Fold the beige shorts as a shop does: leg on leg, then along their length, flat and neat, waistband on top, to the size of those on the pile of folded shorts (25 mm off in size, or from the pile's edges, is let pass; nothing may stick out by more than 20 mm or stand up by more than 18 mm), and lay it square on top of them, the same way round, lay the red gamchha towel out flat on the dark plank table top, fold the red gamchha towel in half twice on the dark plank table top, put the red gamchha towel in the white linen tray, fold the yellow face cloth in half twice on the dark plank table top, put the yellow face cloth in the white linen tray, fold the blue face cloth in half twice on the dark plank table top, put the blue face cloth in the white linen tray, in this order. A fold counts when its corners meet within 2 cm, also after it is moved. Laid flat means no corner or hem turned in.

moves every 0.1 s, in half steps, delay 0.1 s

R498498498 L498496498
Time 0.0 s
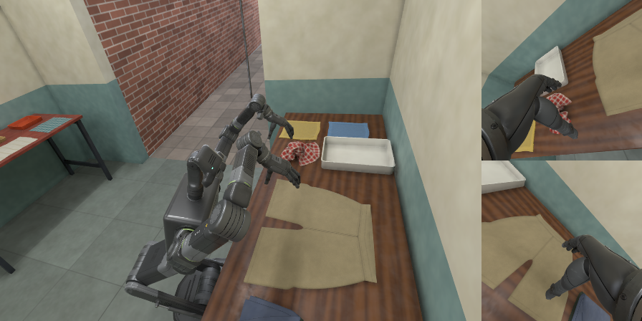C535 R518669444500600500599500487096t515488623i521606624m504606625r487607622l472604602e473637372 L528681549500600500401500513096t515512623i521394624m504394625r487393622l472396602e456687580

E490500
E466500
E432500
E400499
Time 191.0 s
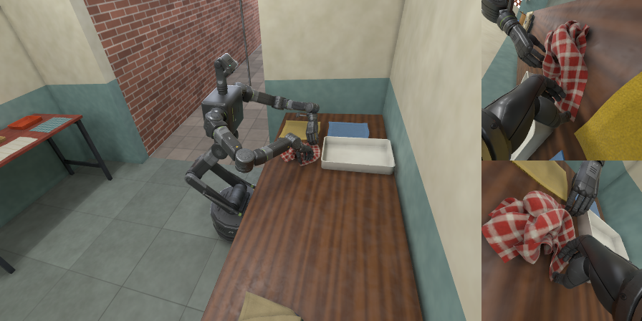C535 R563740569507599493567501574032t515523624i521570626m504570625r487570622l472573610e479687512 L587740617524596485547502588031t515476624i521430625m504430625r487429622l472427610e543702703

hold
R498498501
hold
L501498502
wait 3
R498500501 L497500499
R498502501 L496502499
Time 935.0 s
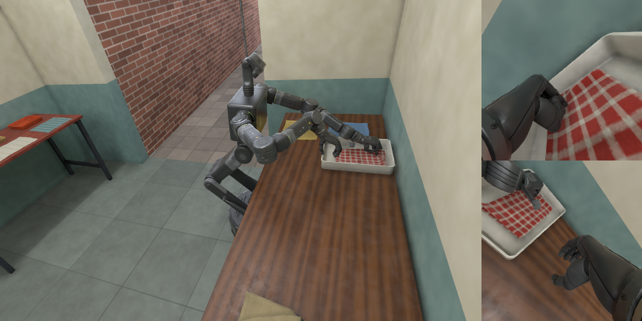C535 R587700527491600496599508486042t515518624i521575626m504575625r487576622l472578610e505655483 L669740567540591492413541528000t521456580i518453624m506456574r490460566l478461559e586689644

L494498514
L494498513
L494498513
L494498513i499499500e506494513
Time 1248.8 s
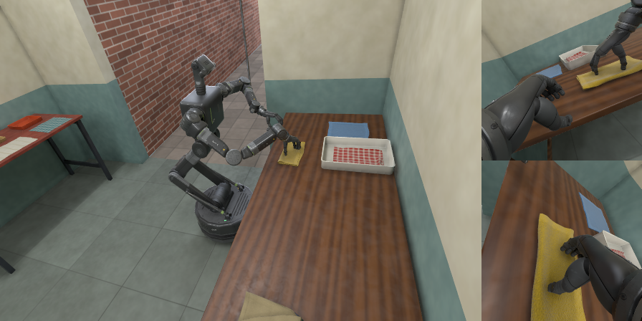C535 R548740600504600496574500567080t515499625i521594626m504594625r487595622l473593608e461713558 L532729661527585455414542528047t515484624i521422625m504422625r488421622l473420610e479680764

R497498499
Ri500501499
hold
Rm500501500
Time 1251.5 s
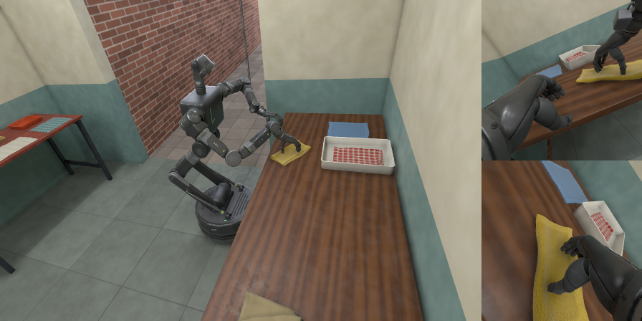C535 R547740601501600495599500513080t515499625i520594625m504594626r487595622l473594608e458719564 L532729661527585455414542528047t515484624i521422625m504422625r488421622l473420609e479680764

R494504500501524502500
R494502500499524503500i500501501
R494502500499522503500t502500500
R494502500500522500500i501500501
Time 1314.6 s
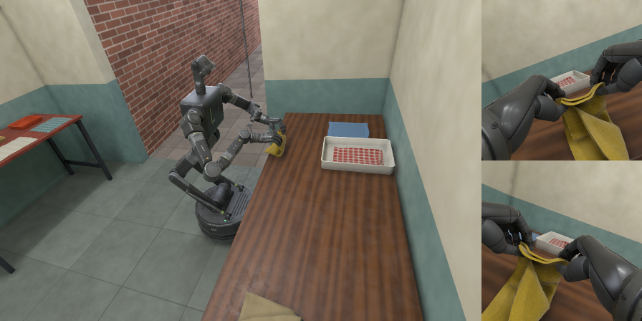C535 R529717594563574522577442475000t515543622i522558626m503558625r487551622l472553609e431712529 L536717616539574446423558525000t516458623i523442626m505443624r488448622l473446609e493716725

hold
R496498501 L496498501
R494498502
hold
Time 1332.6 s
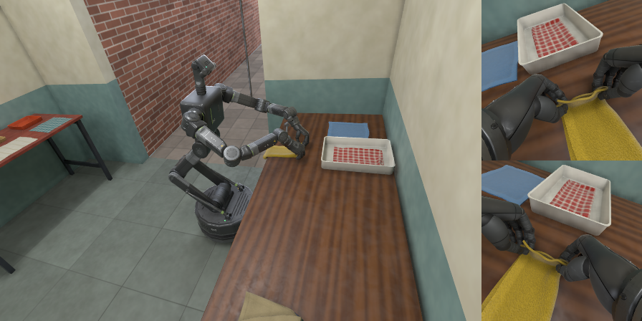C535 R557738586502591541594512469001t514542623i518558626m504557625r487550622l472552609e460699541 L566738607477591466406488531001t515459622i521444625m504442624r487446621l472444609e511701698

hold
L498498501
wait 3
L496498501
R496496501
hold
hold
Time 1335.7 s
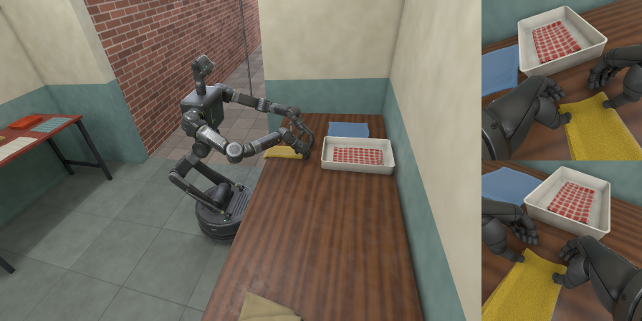C535 R563736584501591542594513469038t514521624i521574625m504574625r487574622l472576609e464695544 L572736605477591465406488531038t515480624i521427625m504426625r487426622l473424609e512698693

R496470501t500498500i500501500m500502500r500502500l500502500 L494470502t500502500i500498500m500498500r500498500l500498500
R492466503t500496500i500504500m500504500r500504500l501504500 L492468503t500503500i500496500m500496500r500496500l500496500
R491464503t500498500i500502500m500502500r500502500l501501500 L491464503i500498500m500498500r500498500l500498500
R489468504t500497500i500503500m500502500r500503500l500502500 L491468505t500503500i500497500m500498500r500498500l500498500
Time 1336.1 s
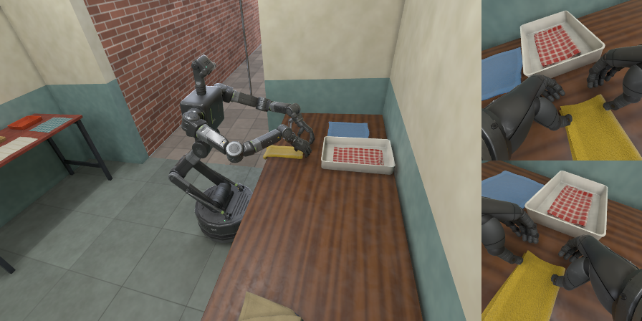C535 R563731584501591541594513469045t515517625i521577625m504577625r487578622l472580609e465693543 L571731605477591465406488531046t515484624i521423625m504422625r487422622l473420609e513696694

R491474503 L491474503
R494484502 L494486502i500499500r500499500
Rl500501500 L496492499
hold
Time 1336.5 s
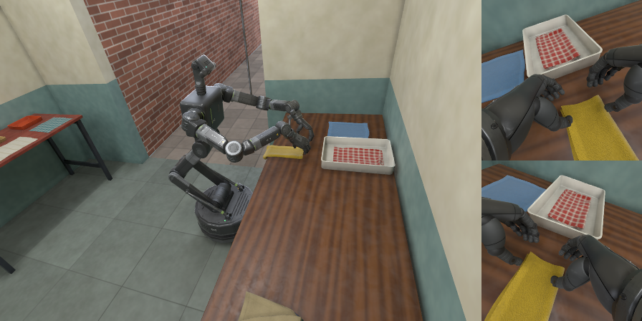C535 R561726585501591541594513469050t515514625i521579625m504579625r487580622l472582609e464692542 L570726606477591465406488531050t515486624i521420625m504421625r487420621l473418609e514695695

hold
L498498501
R494496502499500498500 L496496501
R484492503498500494500 L485492507498500494500
R472488505496500489500r500499500l500499500 L471488514496500489500
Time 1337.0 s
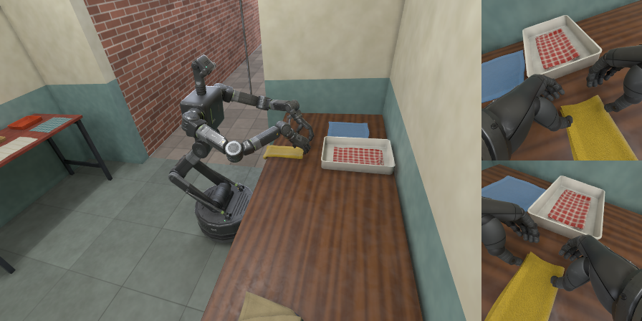C535 R561726585502591541594512469050t515514624i521580625m504579625r487581622l472582609e464692542 L569726605477591465406488531051t515486624i521420625m504421625r487420621l473418609e514695695

R454482509494500481500 L454482521496500480500
R441478511492500477500 L441478526494500477500
R435476513491500473500 L434478528491500473500e481520570
R435480513491498473500t500501500i500499500 L434480528491500473500t500499500r500501500l500501500e478520566
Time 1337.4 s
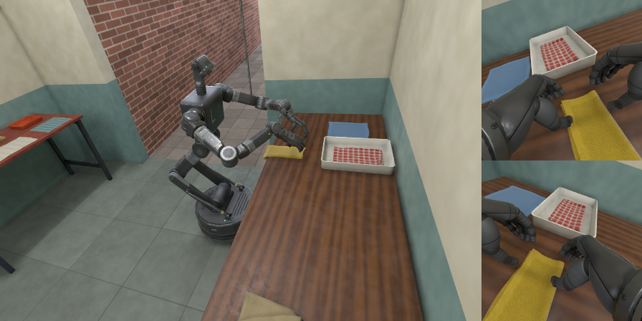C535 R552723586514592537595498469050t515514624i521580625m504579625r487580622l472582609e457695536 L561723610490592462405502531051t515486624i521420625m504421625r487420621l473418609e511699704

R436484517491498473500 L435484526491500473500i500501500m500501500
R438488516491500473500e449520473 L436488523491500473500
R439494518491500472500e449522479 L436494523491502473500
R439498518491500473500t500501500m500499500r500499500l500499500e450526483 L438498523491502473500t500499500
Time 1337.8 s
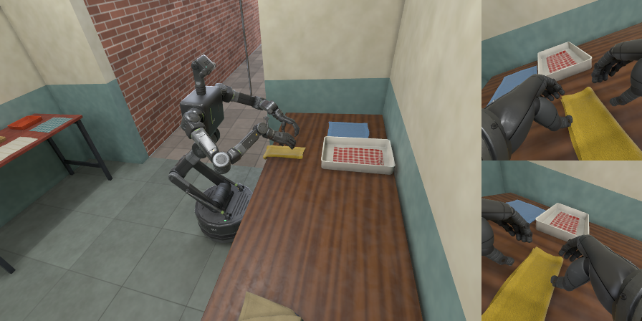C535 R541720589531590531593478470049t515515625i521579625m504579625r487580622l472582609e447699529 L549720614507590456407522530049t515486624i521421625m504421625r487421621l473419609e506703716

R437500521491498473500 L437502521491500473500i500501500
R437504521491500473500 L437504519491500473500
R438506523493500473500 L437506519491500473500
R440506522493500473500i500499500 L439506518491500473500t500499500m500501500r500501500
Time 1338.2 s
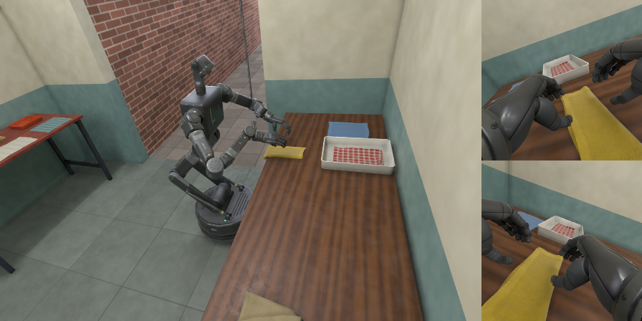C535 R529720593547584526587460472048t515515625i521579625m504578625r487579622l472581609e437705527 L538720618523584451413540528048t515485624i521422625m504421625r487421621l473419609e499710725

R440508522491498472500 L439508518491500473500
R439508520491500472500e445534506 L439508518491500473500e449530530
R441510519491500472500 L441510518492500471500
R444510521491500473500 L444512516492500471500
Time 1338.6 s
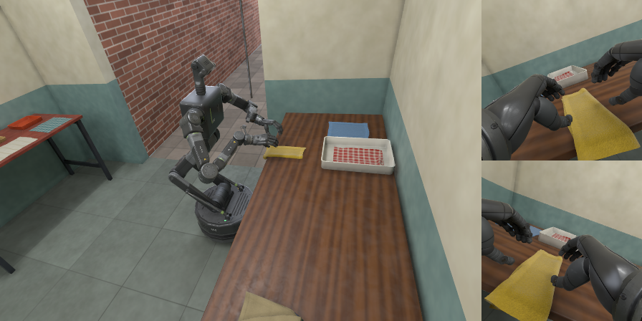C535 R518721597563575522578442475048t515516625i521578625m504578625r487579622l472581609e426713527 L526721622538575446422557525047t515484624i521422625m504422625r487422622l473419609e489717731

R447514519491500473500 L446514516491500472500
R449516519491500472500 L448516515491500472500
R447520519491500472500e442526515 L446520516491500472500e437522525
R447524519491500472500e444522514 L446524516491500472500
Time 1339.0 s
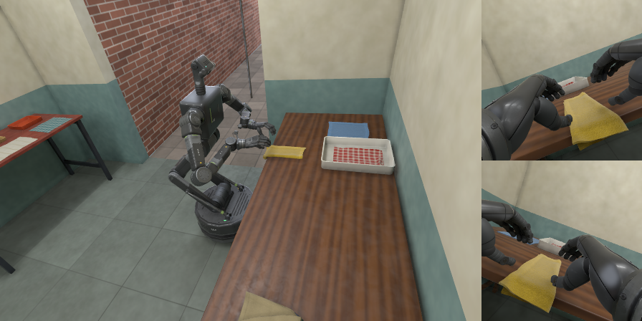C535 R508724600576563517565427479048t515516625i521578625m504578625r487579622l472581609e414720530 L516724625551563442434573521047t515484624i521422625m504422625r487422622l473419609e476723736

R447530519491500472500e447522518 L446530516491500472500
R451538518491500472500t500499500i500501500l500501500e449520519 L449536513491500472500t500501500i500499500m500499500r500499500
R463542514491500472500e464518518 L461542509491500472500
R474548511491500473500t500498500i500502500m500502500r500502500l500502500 L472548505491500473500t500502500i500498500m500498500r500498500l500499500
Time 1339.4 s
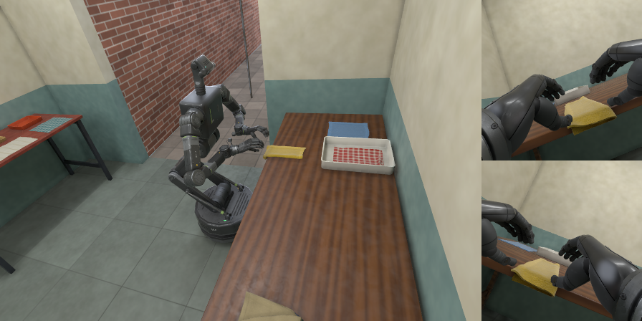C535 R498730604586549514550415484048t515515625i521578625m504578625r487579622l472581609e403724533 L506730627562549438449585516047t515484624i521421625m504422625r487421622l473419609e464726740

R487558506492500475500 L486558502492500475500i500499500
R496564501493500479500t500498500i500502500 L496564499493500479500t500502500i500498500m500498500r500498500l500498500
R502562499494498483500 L501562497496502482500i500499500
R504550499496498489500 L504550499496502489500
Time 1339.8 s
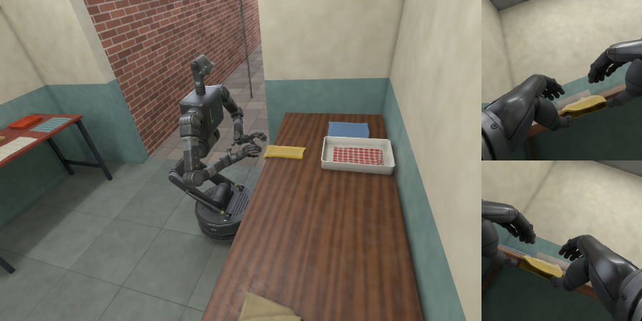C535 R496741605593535512536407488052t515513625i521580625m504580625r487581622l472583609e400728537 L503741628569535436464592511051t515486624i521420625m504420625r487419621l473417609e460729738

R504528499498500494500 L504528499498500494500
L502512499
R502500499 L502500499
R502500499500500500500
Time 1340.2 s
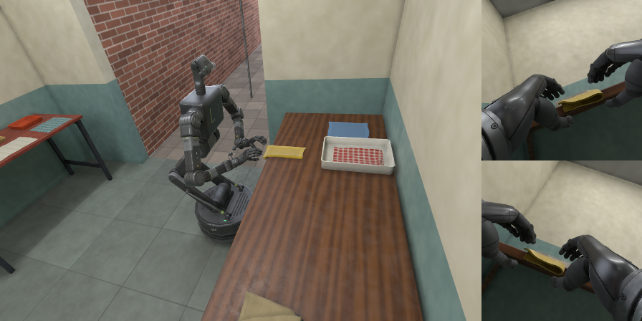C535 R496746605594531512532406490053t515513624i521581625m504580625r487581622l472583609e402729540 L503746628570531436468594510052t515487624i521419625m504419625r487419621l473417609e460731736

hold
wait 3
R503500497 L504500499
R505500496 L506500498
hold
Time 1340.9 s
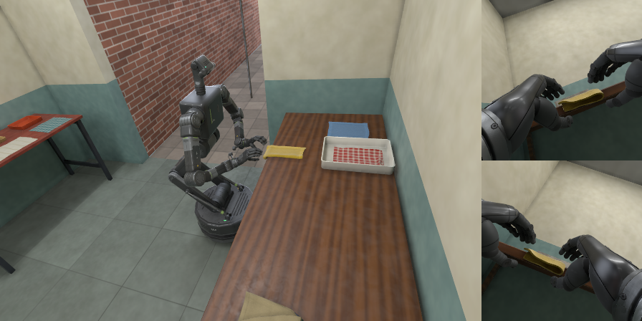C535 R496746605594531512532406490053t515513624i521581625m504580625r487581622l472583609e402729540 L504746628570531436467594510052t515487624i521419625m504419625r487419621l473417609e460731736

hold
hold
R509500497 L509500497
R521500493 L520500491
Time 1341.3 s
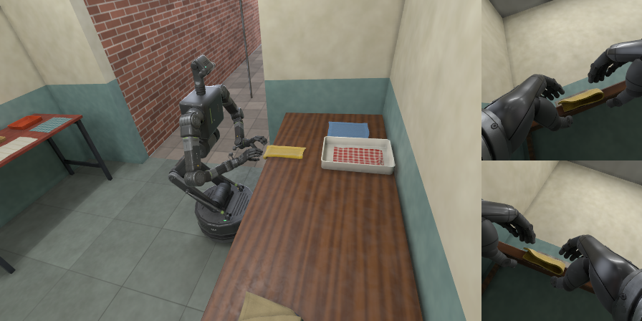C535 R497746604594531512532406490053t515513624i521581625m504580625r487581622l472583609e402729540 L504746628570531436467594510052t515487624i521419625m504419625r487419621l473417609e460731736

R534500489 L534500487
R539502485t500501500i500499500 L541500482t500499500i500501500m500501500r500501500l500501500
R541502484 L541500482
R535500486t500502500i500498500m500499500r500499500l500499500 L535500484r500502500l500502500
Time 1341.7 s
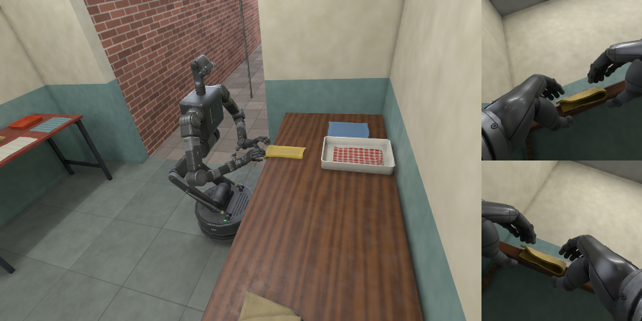C535 R503747602594531512532406490052t515513624i521580625m504580625r487581622l472583609e405729540 L511747625570531436467594510051t515486624i521420625m504420625r487419622l473417609e463731733

R530498490t500505500i500498500m500498500 L528500489t500495500i500502500m500501500
R525500492t500502500i500498500r500498500l500498500 L524500490t500498500i500502500m500502500r500502500
R517500494501502502500t500504500i500498500 L516500492t500496500i500502500l499501500
R509498495t500501500i500498500m500498500r500497500l500498500 L509496495t500499500i500502500m500502500r500502500
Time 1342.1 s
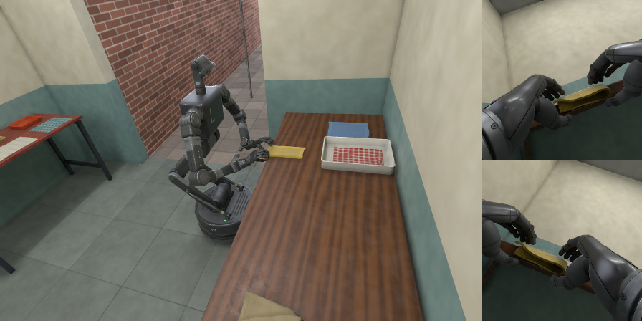C535 R509747600594531512532406490047t515517625i521578625m504579625r487579622l472581609e408729540 L516747622570531436467594510047t515483624i521422625m504421625r487421622l473419609e465732731

R504486499t500504500i500498500r500493500l500494500 L504486499t500497500i500502500r500502500l500502500
R502476499t500501500i500498500m500498500r500498500l500498500 L502476499t501493499i500504499m500503499r500506500l500506500
R500476500t500502500r500495500l501495500 L500476500t500501500i500501500m500501500r500504500l500504500
R499486498t500507499i500496500m500497500r500496500l501496500 L500486500t500497500i500503500m500502500r500505500l500505500
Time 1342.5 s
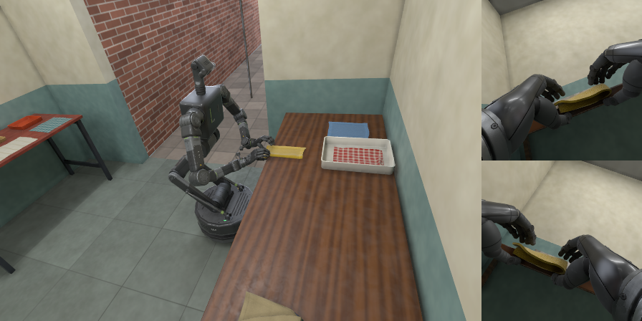C535 R509744600594532511533406489042t515519625i521576625m504576625r487575622l472577609e408729540 L517744622570531436467594510039t515478624i521425625m504424625r487426622l472423609e466732730

R498490501t500502500m500496500r500498500l500498500 L498492501t500500501i500501500r500501500l500501500
R498494501t500504500m500498500r500497500l500497500 L498494501t500499500r500503500l500503500
R498496501t500501500i500498500m500498500r500499500l500499500 L499494503t500494499i500503500m500502500r500503500l500503500
R496496501t500502500i500498500r500496500l500496500 L499496503t500496500i500504500m500505500r500503500l500504500
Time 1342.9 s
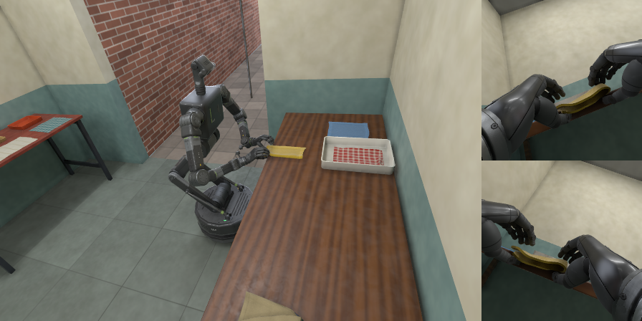C535 R509742600594532511533406489034t515523624i521572625m504573625r487570622l472573609e408728539 L516742622570531436467594510037t515478624i521426625m504425625r487429622l473427609e466731731

Rt500507498i500495499m500497499r500496500l500496500e504494494 L498498501r500502500
R496498501t500509498i500495499m500497499l500496500 L498498501t500498500i500504500m500505500r500503500l500503500
R498498501t500500501i500499500m500498500l500498500 L498498501t500497500i500504500m500505500
Rt500499502i500498501m500496501r500498500l500497500 L498498501t500496500i500504500m500505500r500504500l500504500
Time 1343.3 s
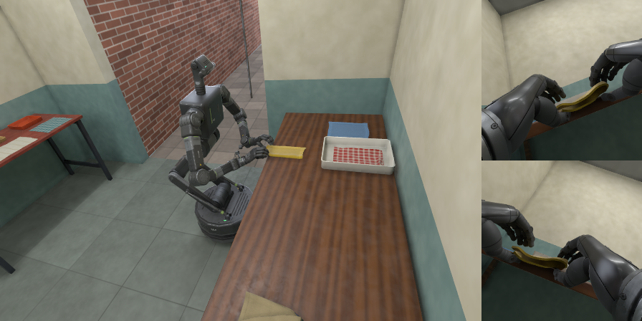C535 R508742600594532511533406489023t515531623i521567625m504570625r487566622l472568609e408728538 L516742622570531436467594510027t515474624i521432625m504431625r487433622l473431609e466731731

R498498501t500500501i500497501l500498500 L496498501i500504500m500504500
R498500501t500504500i500496500m500495500r500496500l500497500 Lt500497499i500501500m500501500r500505500l500505500
R498500501i500496500m500494500 L498500501t499499500i500501500m500502500r500502500l500502500
R498500501t500506498i500497499m500498499r500495500l500496500 L498500501t499497500i500504500m500505500r500503500l500503500
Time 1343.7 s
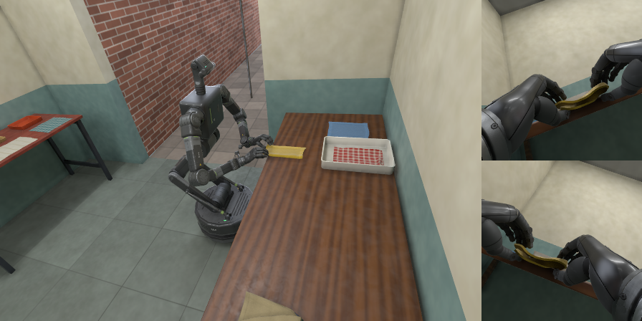C535 R508742600594532511533406489019t515530624i521564625m504565625r487563622l472565609e408728538 L515742623570531436467594510019t516470624i521435625m504436625r487437622l473436609e465731732

R498500501t501511497i500494498m500498499r500496500l500495500 L498502501r500502500l500502500
R498502501t501514496i500492498m500497499r500496500 L498502501t500496500i500504500m500505500r500504500l500504500
R498502501 L498502501t500496500i500504500
R499502503 L498502501i500504500m500504500r500504500l500504500
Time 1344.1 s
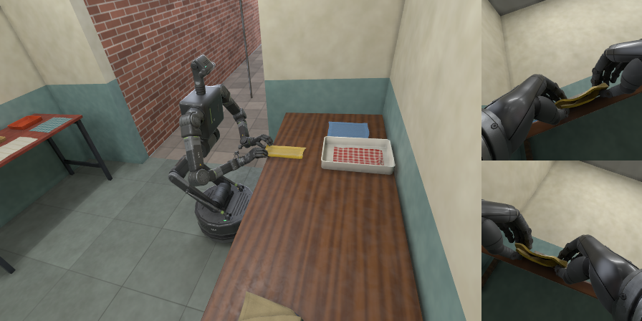C535 R507742600594532511533406489007t516539622i521559624m504561625r487558622l472560609e408728538 L515742623570531436467594510011t515467624i521440625m504441625r487441622l473439609e465731732

R498502501t501508497i499495498m500498499r500499500l500498500 L498502501t500496500i500504500
R498502501i499494498r500499500 L498504501t500498500i500501500m500501500r500505500l500505500
R498502501t501509497m500498499 Lt501492498i500504499m500503499r500505500l500505500
R498502501 L499502498t501487495i500507497m500505498r500505500l500505500
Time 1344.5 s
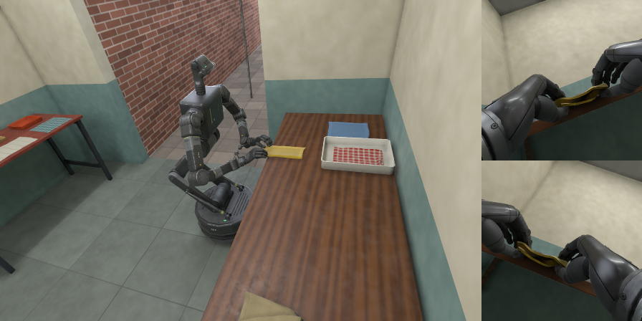C535 R507743600594532511533406489006t516539622i520559624m504561624r487557622l472558609e408728538 L514743623570531436467594510005t515464624i521443625m504443626r487446622l473444610e465731732

Lt501487495i500508497
Lt501488496
Lm501504498
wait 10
R503490501 L504490501
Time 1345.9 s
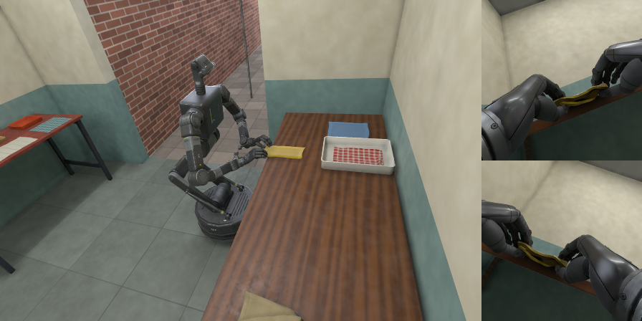C535 R507743600594532511533406489006t516539623i520559625m504561624r487557622l472558609e408728538 L514743623570531436467594510001t516461624i522444625m504444625r487450622l473448610e465731732

R506478500501498502500 L506480500501502504500
R511466496502498506500 L511466496503502508500
R516462492503500509500 L517458494503500509500
R522460491504500513500 L523456492504500511500
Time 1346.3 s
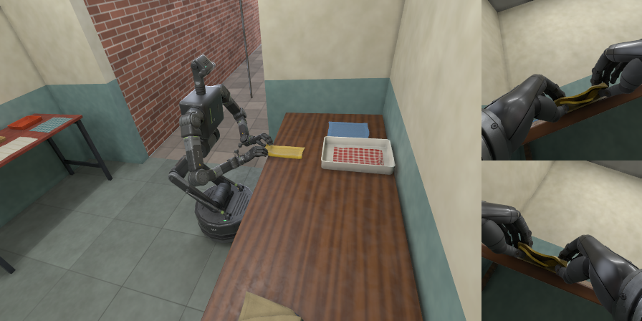C535 R508739600593534512535407489006t516539623i520559625m504561624r487557622l472558609e408727537 L516739622568534436464593512001t516461624i522444625m504445625r487450622l473448610e465730733

R527460491505500515500 L527460491505500515500
R528462491506500517500 L530462490506500517500
R528466491506500519500r500499500 L530464490506500519500e528490495
R528468491506500519500 L530466490506500519500
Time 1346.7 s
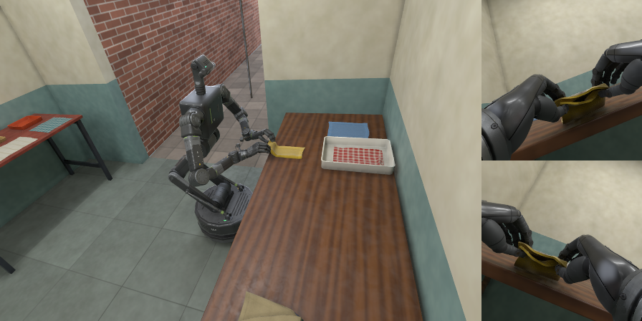C535 R513732598589543513545412485006t515539623i520559624m504560624r487557622l472558609e409725535 L521732621564543437455588515001t516461624i522444625m504445625r487450622l473448610e468729733

R528472491506500519500 L528470491506500519500i499507498
R527472491506500517500m501498500 L528472491506500517500
R525474492506500517500 L527474493506500517500m500504499
R527476491506500517500t501509497 L527476493506500517500t501487496
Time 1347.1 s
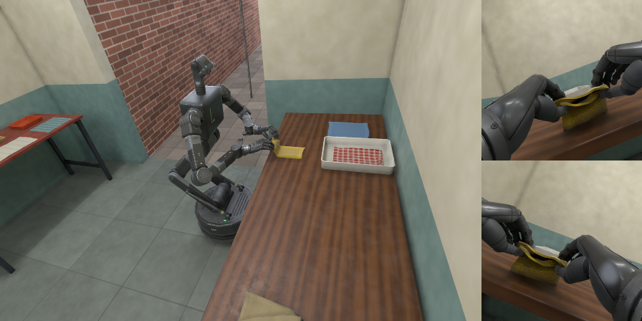C535 R518727597583553515555419482005t515539623i520559624m504560624r487556622l472558609e414723533 L526726619558553439445581518001t515461624i521444625m504445625r487450622l473448610e474727731

R527478491506500517500 L527478491506500517500
R527478491506500517500l500499500 L527478491506500517500i499507497m500504498r500501500l500501500
R525480492504500518500 L527480491506500517500i499508497
R525482492504500518500 L525482492506500517500t501486495m500505498
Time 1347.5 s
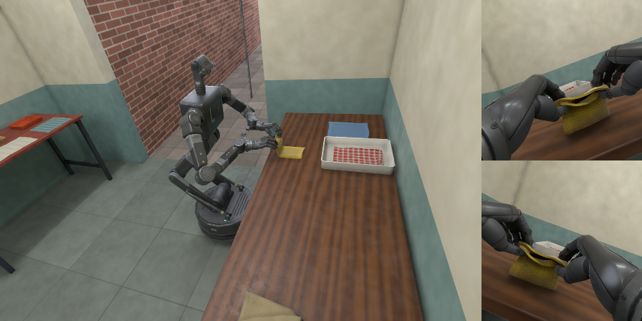C535 R523723595576562518565427479005t515539623i520558624m505560624r487556622l472558609e420719531 L531723617551562441436573521001t515461624i521444625m504446625r487450622l473448610e482723729

R523484492506500517500 L525482492506500517500
R525484492506500517500e536470488 L525484492506500519500
R525486492506500519500 L527486491506500519500
R525490492506500517500 L527488491506500517500
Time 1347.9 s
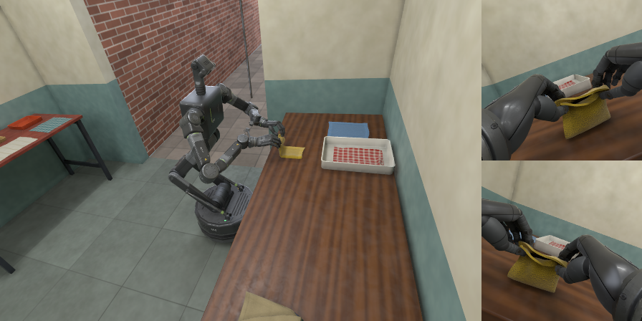C535 R528721594569570520573435477005t515539623i520558624m505560624r487556622l472557609e426714529 L536720616543570444427564524001t515461624i521445625m504446625r487451622l473449610e489719727

R523492492506500517500 L525492492506500517500
R525496492506500517500 L525496492506500517500
R525498492506500517500 L525498494506500517500
R525502492506500517500 L527500493506500517500e529474486
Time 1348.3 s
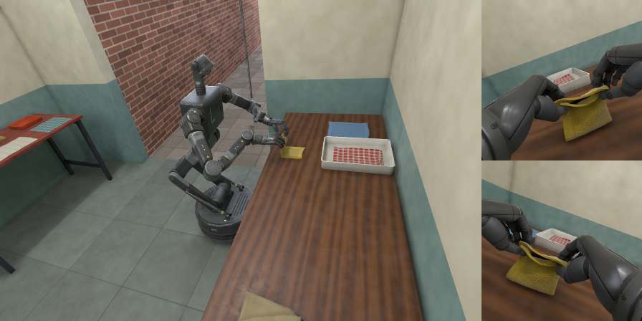C535 R533720592560577523580446474005t515539623i520558624m505560624r487556622l472557609e433709528 L541719614534577446420554526001t515462624i521445625m504446625r487451622l473449610e495714724

R523502492506500517500i500494499 L525502492506500517500e527474487
R523504492506500517500m500498500 L525506492506500517500
R525506492506500517500m500498499 L523508492506500517500
R523508492504500518500t501511497i500494498m500497499r500499500 L523508492506500517500
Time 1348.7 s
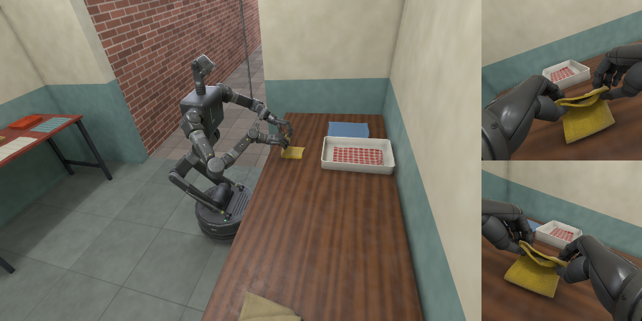C535 R537722591550582526586457472005t515539623i521558625m505560625r487556622l472557609e438706527 L546721612525583450414543528001t515462624i521445625m504446625r487451622l473449610e500710721

R523508492504500518500l500499500 L523508492506500517500
R521508493506500517500 L523510492506500517500
R521512493506500517500i500493498m500497499r500499500 L523512492506500517500
R521514493506500517500t501511496m500496499l501499500 L521512493506500517500r500501500
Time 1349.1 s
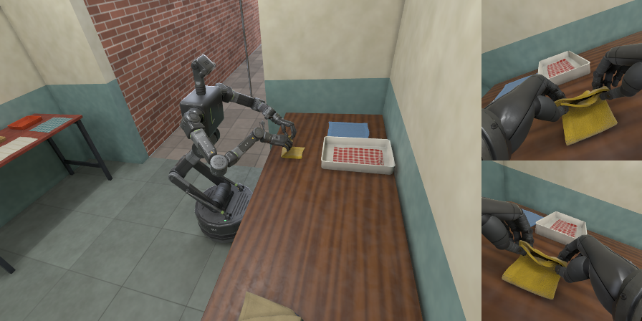C535 R542724589540587529590468471005t515539624i521558625m505559625r487555622l472556609e442702528 L551723611515587453410531530001t515462624i521445625m504447625r487451622l473449610e504707717

R521514493506500517500r500499500e525480504 L522514495506500517500
R519514494506500517500t501512496 L522516495506498517500
R518512492506500517500i499493498r500499500l500499500 L521516493506500517500
R519514494506500517500 L519514494506500517500
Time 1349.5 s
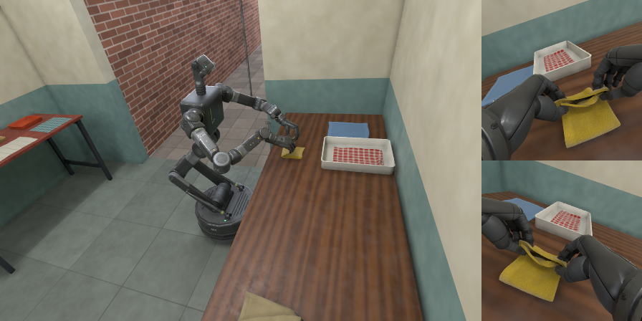C535 R546728588529590533593481470004t515539624i521557625m504559625r487554622l473556609e447699529 L555727610504590456407519530001t515462624i521445625m504447625r487451622l473449610e507704714

R521512493506500517500 L519514494506500517500
R519514494506500517500t502513495m500496499 L521514493505500515500
R519510494506500517500i500493497r500499500 L522514495505500515500
R517512494504500518500 L519514494506500517500
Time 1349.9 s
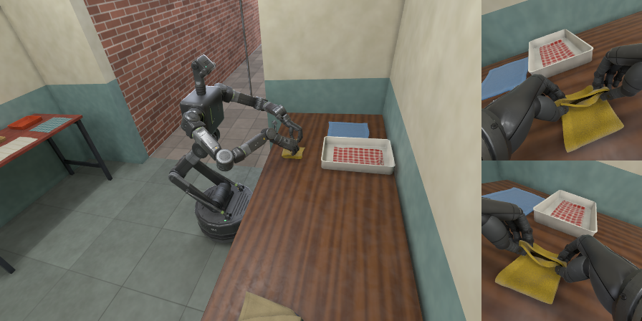C535 R550731587518591537595493470004t515538624i521557625m504558625r487553622l473555609e451697531 L559731608493591460405507531001t515462624i521445625m504447625r487451622l473449610e509702709

R517512494503500516500 L517514494506500517500e514482472
R515516495505500515500i499493498 L517516494506500517500
R515518495506502517500 L516516497505500515500
R511514496504502513500 L511516496504500513500
